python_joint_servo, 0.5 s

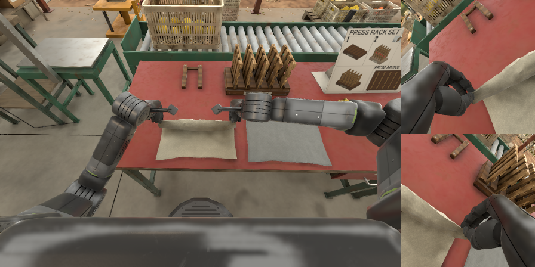R joints 74 44 -93 120 -145 77 -97, 443 -132 910, 0 0 -100, 100 1 0, 0, tips 14 49 121, 21 55 125, 4 56 125, -12 50 122, -28 53 110. L joints 21 22 -25 122 12 -97 33, 438 167 910, 0 0 -100, -100 -2 0, 0, tips 16 -48 121, 20 -58 125, 4 -53 123, -12 -52 122, -27 -54 109. Torso joints 338. Base. Head 0 57. Camera 67 0 1415, 53 0 -85, 0 -100 0
right.servo_j([1.290, 0.766, -1.620, 2.089, -2.526, 1.339, -1.693])
right.gripper.move(0.000)
right.move_thumb(0.014, 0.049, 0.121)
right.move_index(0.021, 0.055, 0.125)
right.move_middle(0.004, 0.056, 0.125)
right.move_ring(-0.012, 0.050, 0.122)
right.move_little(-0.028, 0.053, 0.110)
left.servo_j([0.367, 0.387, -0.435, 2.129, 0.204, -1.697, 0.577])
left.gripper.move(0.000)
left.move_thumb(0.016, -0.048, 0.121)
left.move_index(0.020, -0.058, 0.125)
left.move_middle(0.004, -0.053, 0.123)
left.move_ring(-0.012, -0.052, 0.122)
left.move_little(-0.027, -0.054, 0.109)
torso.move(0.338)
base.move(0.000, 0.000, 0.000)
head.move(0.001, 1.002)

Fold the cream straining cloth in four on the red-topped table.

right.servo_j([1.216, 0.785, -1.665, 2.188, -2.641, 1.382, -1.603])
right.move_thumb(0.021, 0.080, 0.099)
right.move_index(0.019, 0.031, 0.113)
right.move_middle(0.005, 0.044, 0.119)
right.move_ring(-0.012, 0.051, 0.122)
left.servo_j([0.225, 0.425, -0.447, 2.231, 0.151, -1.659, 0.614])
left.move_thumb(0.021, -0.079, 0.100)
left.move_index(0.020, -0.034, 0.114)
left.move_middle(0.005, -0.046, 0.119)
left.move_ring(-0.012, -0.053, 0.122)
left.move_little(-0.027, -0.055, 0.109)
head.move(0.004, 1.001)
